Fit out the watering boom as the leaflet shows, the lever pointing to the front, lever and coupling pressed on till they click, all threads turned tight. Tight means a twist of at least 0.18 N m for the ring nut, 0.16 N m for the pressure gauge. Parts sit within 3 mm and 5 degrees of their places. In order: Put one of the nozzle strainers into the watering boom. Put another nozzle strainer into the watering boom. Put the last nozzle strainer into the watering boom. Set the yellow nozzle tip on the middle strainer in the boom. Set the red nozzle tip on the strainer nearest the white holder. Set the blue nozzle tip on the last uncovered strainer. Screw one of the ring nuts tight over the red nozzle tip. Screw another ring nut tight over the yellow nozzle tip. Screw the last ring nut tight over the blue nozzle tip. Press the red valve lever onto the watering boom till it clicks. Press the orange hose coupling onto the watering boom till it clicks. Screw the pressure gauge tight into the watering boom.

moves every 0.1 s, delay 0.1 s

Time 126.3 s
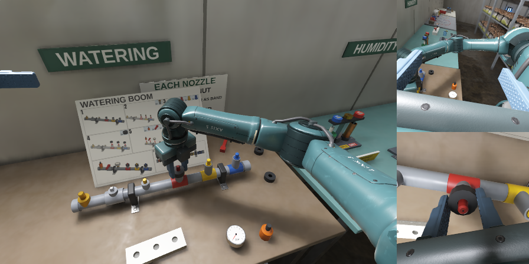C537 R483618351499600499583501555037e554568326 L445529301598506521521499402110e393592256

R501500500501555499500
R500499500501555499500
R500499500501555499500e495511496
R500499500500555499500
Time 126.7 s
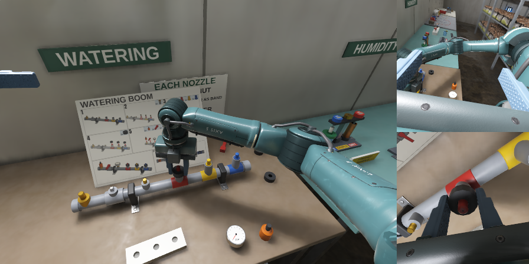C537 R483618351499600500598501480037e554571325 L445529301598506521521499402110e393592256

R500499500500552499500
R500499500500548499500
R500499500500543500500
R499499499500538501500
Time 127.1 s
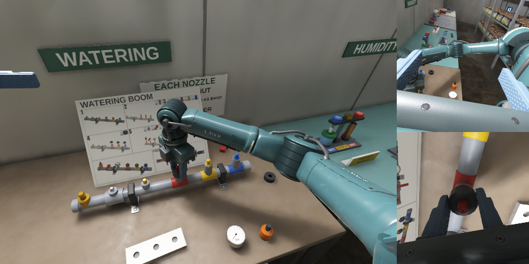C537 R483618351500600500561500421037e552575323 L445529301598506521521499402110e393592256

R499499500500533500500
R500499500500527500500
R500500500500519500500
hold
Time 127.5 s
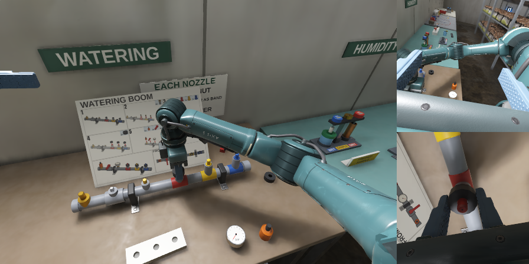C537 R483618351500600500521500402037e551577322 L445529301598506521521499402110e393592256

hold
R500500500
hold
R500500500500502500521
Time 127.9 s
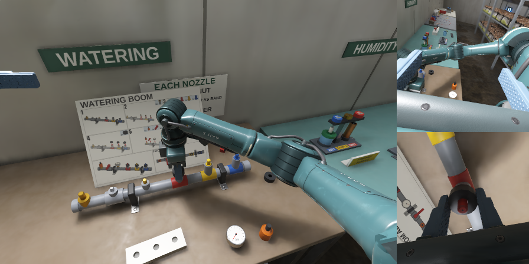C537 R483618351500600500513500401037e551578322 L445529301598506521521499402110e393592256

hold
hold
hold
hold
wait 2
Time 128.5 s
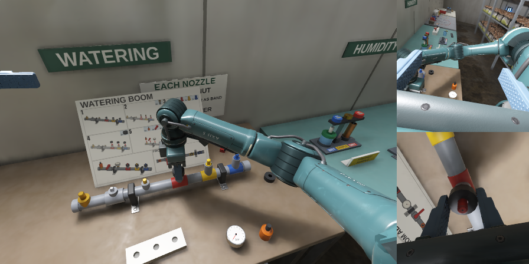C537 R483618351500600500512500401043e551578322 L445529301598506521521499402110e393592256

hold
hold
hold
R500493500
R500482500
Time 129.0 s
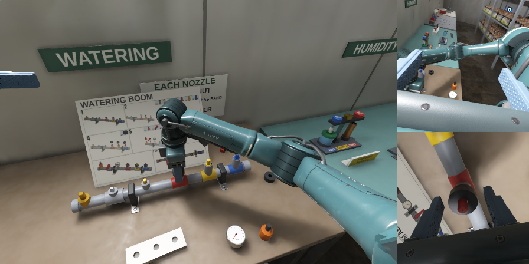C537 R483618351500600500512500401058e551578322 L445529301598506521521499402110e393592256

R502475501500497500500
R505475501500492501500
R512479502500485501500e516479508
R522484503500477500500e527471509
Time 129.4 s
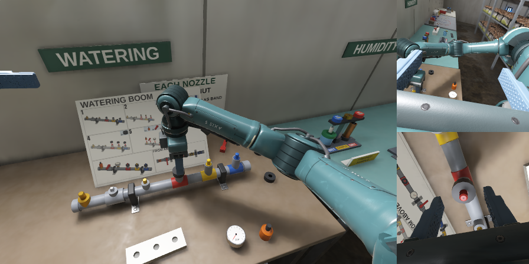C537 R485608351499600500520500402058e551574324 L445529301598506521521499402110e393592256

R532488506500470499500e534475505
R540491506499464500500e537487499
R545493507499460500500
R548495507499457499500
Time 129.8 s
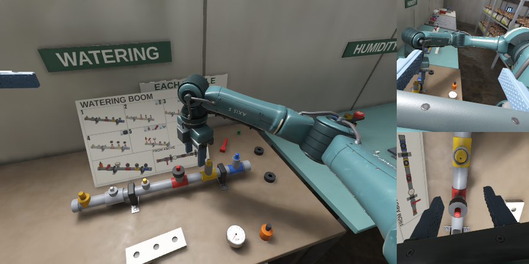C537 R501603354499600500567500426058e569564325 L445529301598506521521499402110e393592256

R550497508500456499500
R550500508500456500500
R550503508499456500500
R550505507499455500500
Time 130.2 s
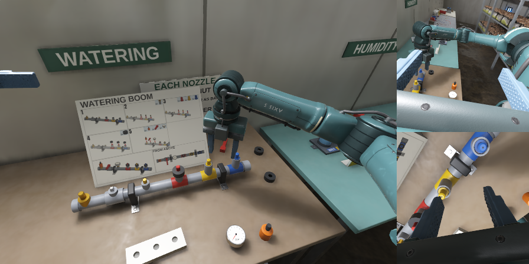C537 R522603357500600500598500480058e586561320 L445529301598506521521499402110e393592256

R549508507500455499500
R549511507500455499500
R548514507499455500500
R547516507499455500500
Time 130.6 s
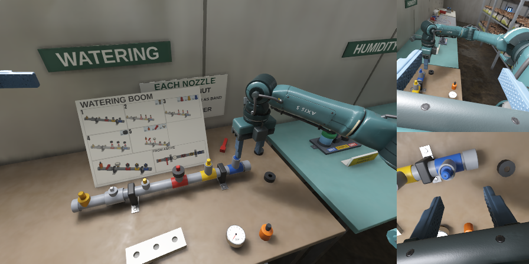C537 R540606360500600500594500535058e596560314 L445529301598506521521499402110e393592256

R544521507500456500500
R540526507500456500500
R533530505500459500500
R524531503500464500500
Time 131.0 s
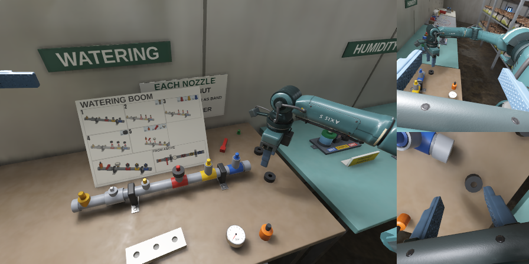C537 R558615363500600500554500584058e606559306 L445529301598506521521499402110e393592256

R515530502500469500500
R507526501500475500500
R502518500500483500500
hold
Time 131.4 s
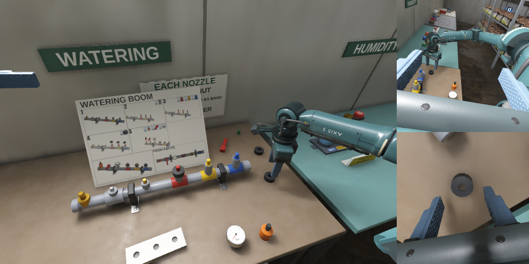C537 R563627363500600500516500599058e608562304 L445529301598506521521499402110e393592256

hold
hold
hold
R500507500
R500515500
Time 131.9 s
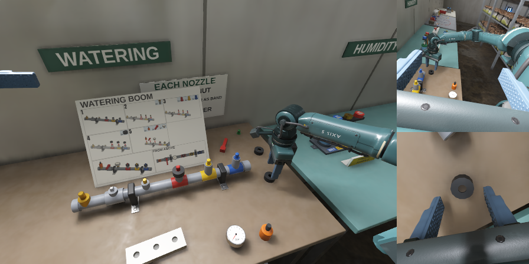C537 R564628363500600500513500599058e607562304 L445529301598506521521499402110e393592256

R499519499
R499518499
R500517500
R500514500
